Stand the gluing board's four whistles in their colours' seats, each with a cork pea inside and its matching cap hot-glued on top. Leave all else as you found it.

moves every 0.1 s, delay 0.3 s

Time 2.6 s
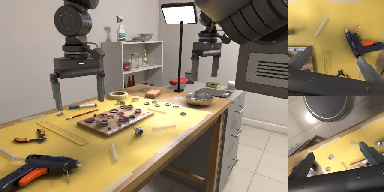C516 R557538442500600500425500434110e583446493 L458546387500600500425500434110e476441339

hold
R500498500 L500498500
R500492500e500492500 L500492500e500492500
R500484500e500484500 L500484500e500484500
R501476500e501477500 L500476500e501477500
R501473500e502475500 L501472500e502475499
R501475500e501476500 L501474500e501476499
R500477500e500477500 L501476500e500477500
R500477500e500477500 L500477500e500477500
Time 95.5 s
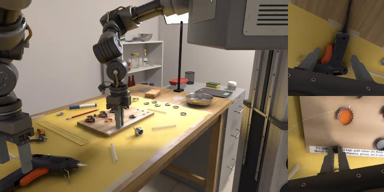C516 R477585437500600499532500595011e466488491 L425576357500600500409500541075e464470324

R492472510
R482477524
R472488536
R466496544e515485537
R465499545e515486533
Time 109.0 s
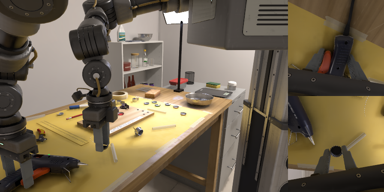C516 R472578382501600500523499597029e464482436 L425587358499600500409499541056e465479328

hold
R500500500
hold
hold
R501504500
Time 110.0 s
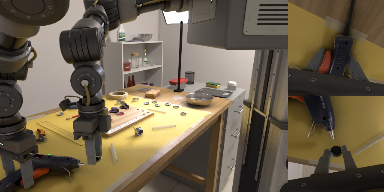C516 R470580371500600500515500599029e468483425 L425587358499600500409499541056e465480327

R484504503e501506502
R488502503e501507502
R494501501e501505501
Re500502500 L500500500500500500490
L498500501500500500490
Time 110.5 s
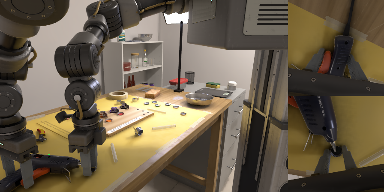C516 R465588372500600500515500599029e470488424 L425587358499600500409499541056e465480327

L496500502500500499490
L496500502500500499490
L497500502500500500490
L498500502500500500490
R500500500 L499500501500500500490
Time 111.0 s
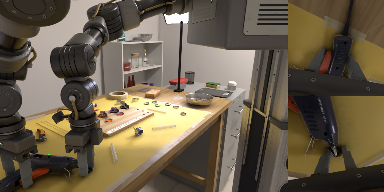C516 R464589372500600500515500599029e470490425 L425587358500600500409500541052e465481328

L499500500500500500490
hold
L500500500
hold
hold
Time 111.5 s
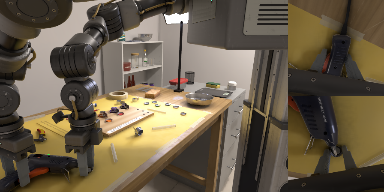C516 R464589372500600500515500599029e470489425 L424587358500600500409500541044e465481330

L502500499499501500510
L504500498499502500513
L505500498500503500500
L503500499500502500490
L501500500500502500490
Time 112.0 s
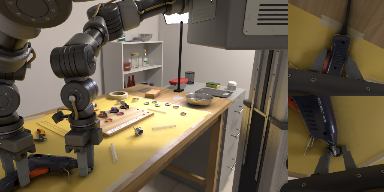C516 R464589372500600500515500599029e470489425 L424587358500600500409500542044e465481330

L499500501500501500490
L498500501500500500490
L498500502500500500490
L498500502500500500490
L498500501500500500490
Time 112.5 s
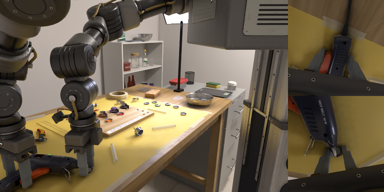C516 R464589372500600500515500599029e470489425 L425587358500600500411500545052e465480328

L499500500500500500490
hold
L500500500
hold
hold
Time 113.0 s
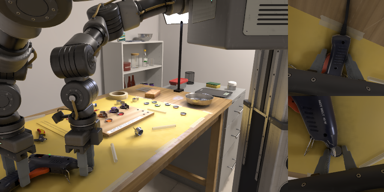C516 R464589372500600500515500599029e470489425 L424587358500600500411500545044e465481330

R500500500500500500514 L503500499500500499510
L506500497500500500519
L506500497
L504500498500500500521
L502500499
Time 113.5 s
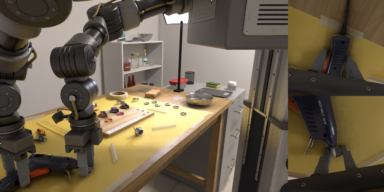C516 R464589372500600500515500599029e470489425 L424587358500600500411500545044e465481330

R500498501
R500491501
R500482500
R502471497494501499500
R503464495485502497500
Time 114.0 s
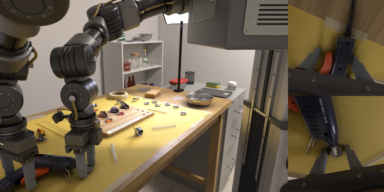C516 R464588372500600500515500599043e470489425 L426587357500600500410500545073e465480327

R504465493471505493500
R507468491459507489500 L500499501
R507465492452508486500 L500493501
R507458494451508485500 L501486501500501500497
R506451498450507484500 L506476501500505500500
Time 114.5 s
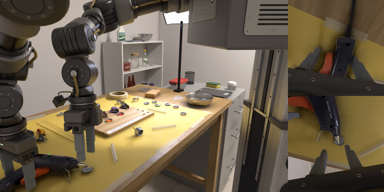C516 R465575370504598481518518597043e463485440 L426587357500600500410500545073e465480327

R505447503450506484500e539546571 L514472504500512500500
R502443511450504483500 L526479509500524500494
R501439519450503482500 L536492513500534499487
R499437529450501481500 L543500516500540499500
R498438536450500481500 L544501516500541499493e500498498
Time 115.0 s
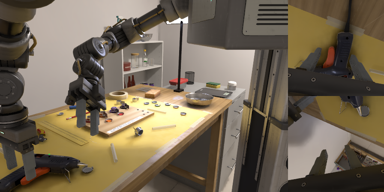C516 R468554368519550416542574553043e472505486 L428579358500600499414500551070e464473324

R496439544450498482500 L545501516501542499500e501504496
R496442551450497482500 L543502516501541500494e500505502
R495446558450495483500 L539501515500538500500e499499509
R494452565450494483500 L535502513500533500500
R492459569451493485500 L525500510500524499500
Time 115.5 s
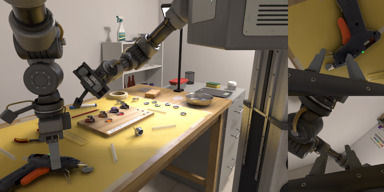C516 R467523382520466408569572488043e493525499 L448577366500600500463500593050e464469321

R493468568454493487500 L517500505500516499500
R494480554464495491500 L508500502
R496490537475497494500 L503500500500502500500
R498496520486498496500
hold
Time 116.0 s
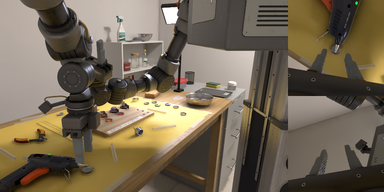C516 R463500413508407464587525457043e520549479 L463578372500600500513500599044e464469325

hold
hold
hold
hold
L500505500
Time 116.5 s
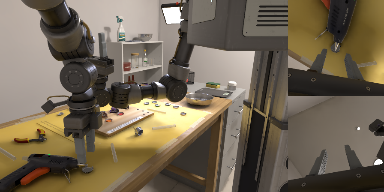C516 R461497423503401486589509456043e529553466 L464578372500600500515500599044e464469325

L500511500e502515496
L500519499e504526494
L500524499e504526497
L500523499
L500516500
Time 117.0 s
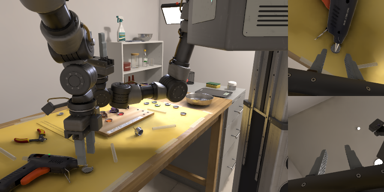C516 R461497423503401486589508456043e529553466 L464580373500600500515500599044e464471325

L500507500
hold
L500500500
L500500500500500500482
hold
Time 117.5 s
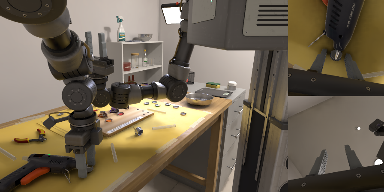C516 R461497423503401486589508456043e529553466 L463589372500600500515500599044e465480325

hold
hold
hold
hold
L500500500500500500496
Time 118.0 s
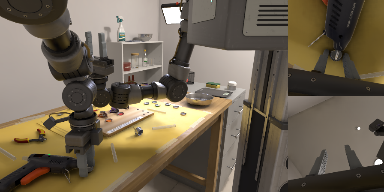C516 R461497423503401486589508456043e529553466 L463589372500600500515500599030e465480325

hold
hold
L506499499
L512496498
L515486497
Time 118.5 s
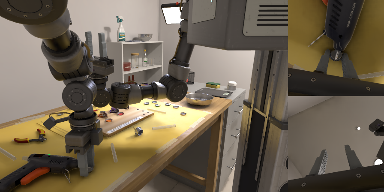C516 R461497423503401486589508456043e529553466 L463589372500600500515500599029e465480325

L514473498500501500500
L509455505501502500500
L501440513502504500500e495454501
L496430521502506500500e496444506
L494427526503508500500e499441509
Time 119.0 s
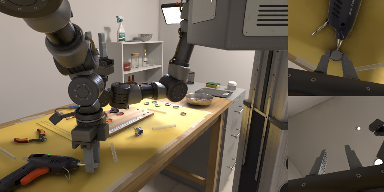C516 R461497423503401486589509456043e529553466 L468583371500600500515500599029e465477323

L495426528503509501500
L495426528503509501500
L494426528503508501500
L494427528504508501500
R500500497 L494427528504508501500
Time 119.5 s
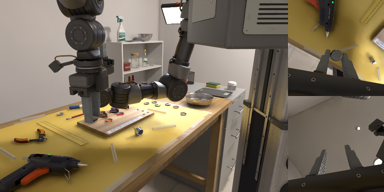C516 R461497423503401486589509456043e529552466 L467550381499600505526496597029e464451325

R500500493 L494427528503509501500e518450510
R500500487 L494430531503508501500e520452515
R500499484 L495436534503507501500
R501499485 L497449537502505501500
R501500489 L498463538
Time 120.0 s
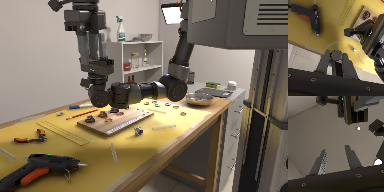C516 R461497422503401486589509456043e529553465 L464514395497599510539491591029e470425329

L498479531
R500500499500501501500 L499489521
L499496510
R499500498500500500500
hold
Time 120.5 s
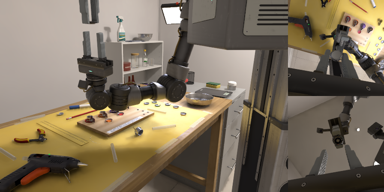C516 R462497416503401487589508456043e527552463 L462490412497599513546490588029e477411343

hold
L500500501500501500500
L500500501
hold
hold
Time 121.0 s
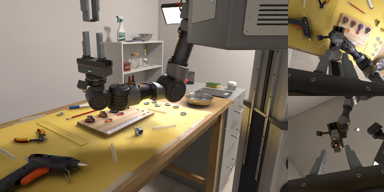C516 R461497416503401487589509455043e527552462 L462489414497599513546490588029e478411345

hold
R501495500
R501489499
R501482498
R501477497
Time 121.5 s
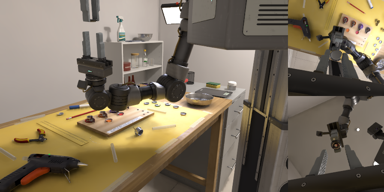C516 R461497416503401487589509455043e527552462 L462489415497599513547490588029e478411345

R501479498
R501485498
R500492499
hold
hold
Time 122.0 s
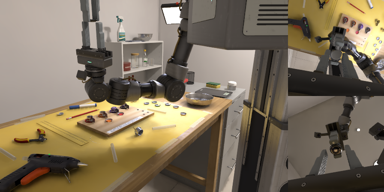C516 R462489415503401487589509455043e526552462 L462489415497599513547490588029e478411345

R500500500500500500486
hold
hold
hold
hold
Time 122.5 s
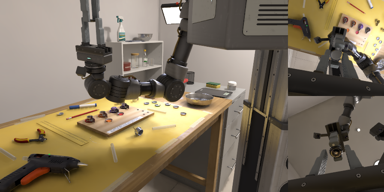C516 R462487415503401487589509455043e526552462 L462489415497599513547490588029e478411345

hold
R500500500500500500495 L501500500500500500513
hold
hold
hold
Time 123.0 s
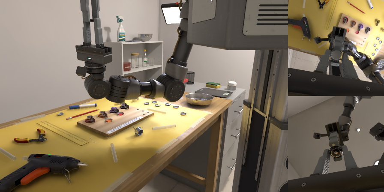C516 R462487415503401487589509455031e526552462 L462489415497599513547490588029e478411345

R501504500502500500500 L500498500
R502512501504500501500 L500495499
R505521501515501503500 L500490499
R511527501530502507500 L500485498
R515534502543502510500 L500484499
